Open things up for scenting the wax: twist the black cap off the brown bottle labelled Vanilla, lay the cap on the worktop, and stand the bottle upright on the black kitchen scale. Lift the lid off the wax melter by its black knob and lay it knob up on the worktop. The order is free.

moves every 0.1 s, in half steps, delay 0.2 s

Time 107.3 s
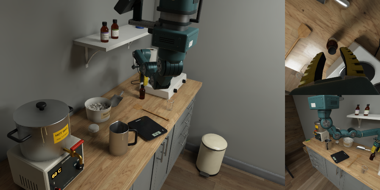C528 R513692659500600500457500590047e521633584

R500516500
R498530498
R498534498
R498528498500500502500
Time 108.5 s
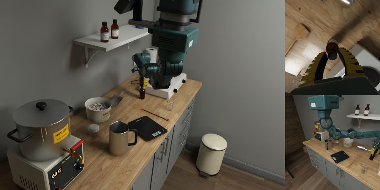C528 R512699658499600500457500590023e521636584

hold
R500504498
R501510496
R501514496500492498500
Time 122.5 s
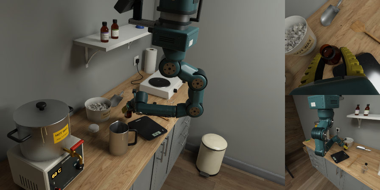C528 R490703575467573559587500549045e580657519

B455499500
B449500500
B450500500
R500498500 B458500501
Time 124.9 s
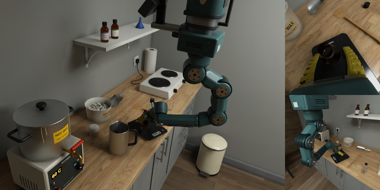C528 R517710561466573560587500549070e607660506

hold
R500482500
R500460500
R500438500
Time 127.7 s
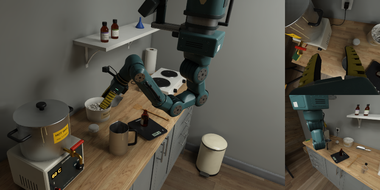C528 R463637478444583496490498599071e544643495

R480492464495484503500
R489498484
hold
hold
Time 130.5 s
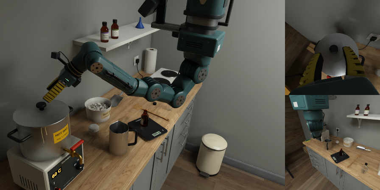C528 R416616447430571487482500598060e516615476

R470540496
R478534498
R482524497
R490514498
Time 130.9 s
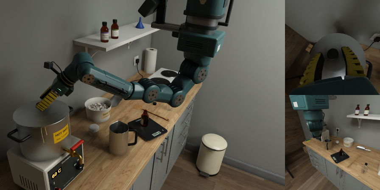C528 R410625446430571488483500598055e513616476

hold
hold
R500500500500500500460
R500500500500500500460
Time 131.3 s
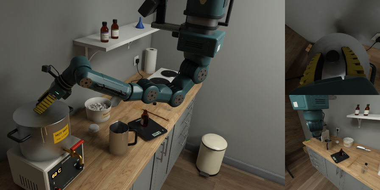C528 R408627446430571488483500598055e512617476

R500500500500500500460
R500500500500500500460
R500500500500500500463
hold
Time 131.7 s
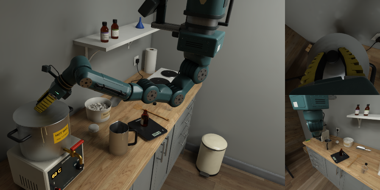C528 R408627446430571488483500598036e512617476

R500500500
hold
hold
R500490500
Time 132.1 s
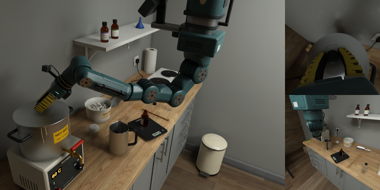C528 R408627446430571487483500598036e512617476

R500478500
R500466500
R500462500
R500468498
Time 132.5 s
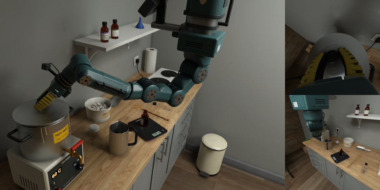C528 R409623446430571488483500598036e512614476

R500476500
R500488500
hold
hold
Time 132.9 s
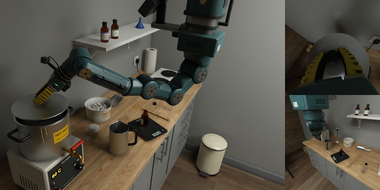C528 R408618446430571488483500598036e511611475

R520498504
R541498508
R567502513
R584500516
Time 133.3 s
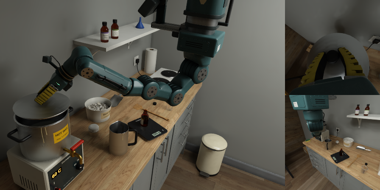C528 R413618447430570487483500598036e514614476

R600502519
R606500520502498500500
R610502521
R610502521
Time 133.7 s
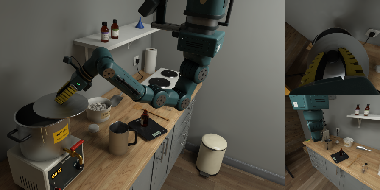C528 R433618451429570487482500598036e526626480

R608502521
R608502522
R608508521
R606520520
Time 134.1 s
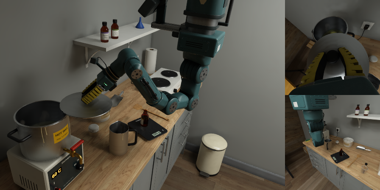C528 R457618456429569487482500598036e540635484

R594546518
R579570515
R553590510
R529602508
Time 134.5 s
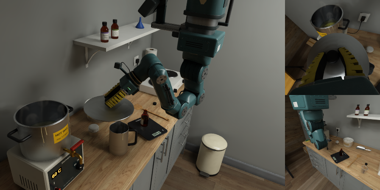C528 R477627459429569487482500598036e554646493

R511610504
R504612501500498498500
R496610497
R491610496
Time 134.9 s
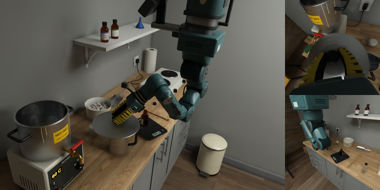C528 R481650460430570487481500598036e564657505

R485608491
R483606491
R487606491
R493610497
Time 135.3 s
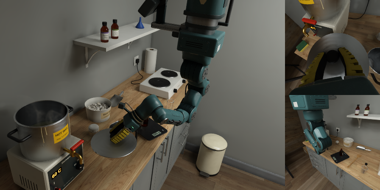C528 R478674459430570487481500598036e569663512

R496610499
R498606500
R498596498
R500582500
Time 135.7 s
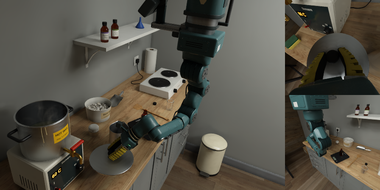C528 R477698458430570487481500598036e572667515

R500562500
R500544500
R498530498
R500526500
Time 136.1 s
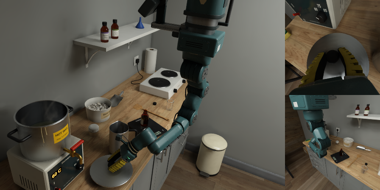C528 R477713458430570487481500598036e572670516

R500514500
hold
hold
R500500500
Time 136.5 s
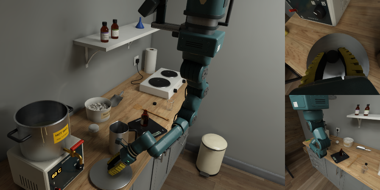C528 R477716458430570486481500598036e572670516

hold
hold
hold
hold
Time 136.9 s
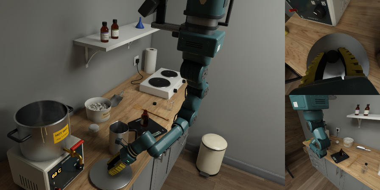C528 R477716458430570487481500598036e572670516

hold
hold
hold
R500500500500500500525
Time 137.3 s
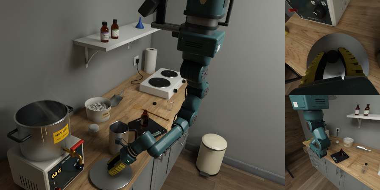C528 R477716458430570487481500598036e572670516

hold
hold
hold
R500498500
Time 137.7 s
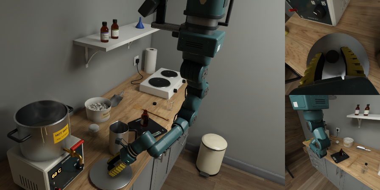C528 R477716458430570487481500598060e572670516

R504488501
R510472502
R516454503
R520440504
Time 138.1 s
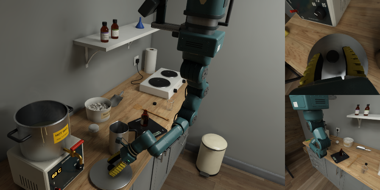C528 R478713458430570487481500598060e572669516

R522430504
R522428504
R520432504
R516440503
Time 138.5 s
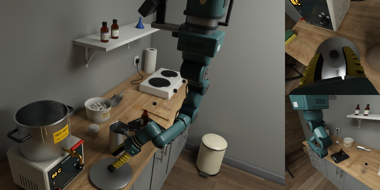C528 R482698459430570486481500598060e574667520

R512456502
R508472501
R504486501
hold
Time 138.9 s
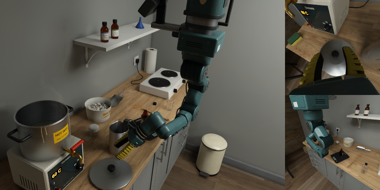C528 R485688460430570486481500598060e574665521

hold
hold
hold
hold
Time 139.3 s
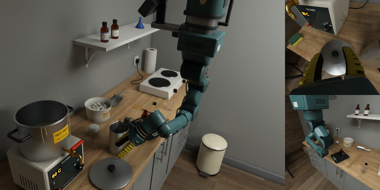C528 R485688460430570487481500598060e574665521

hold
hold
hold
hold
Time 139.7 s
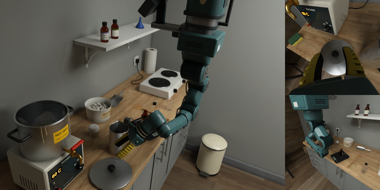C528 R485688460430570487481500598060e574665521

hold
hold
hold
hold
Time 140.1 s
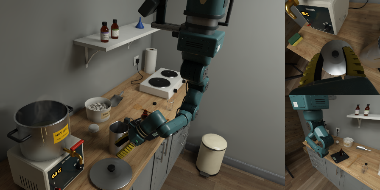C528 R485688460430570487481500598060e574665521

hold
hold
hold
hold
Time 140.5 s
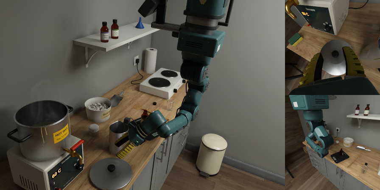C528 R485688460430570487481500598060e574665521

done
